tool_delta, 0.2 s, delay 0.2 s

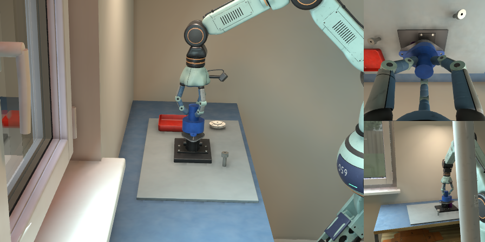R 56 626 1840, 0 100 0, -50 0 -86, 30, tips 0 -23 146, 20 12 146, -20 11 146. Base. Camera 781, 1 34 94, 100 -3 0

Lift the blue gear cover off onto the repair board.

R500500438500500500485t500511495i485491493m514492493 B500500500
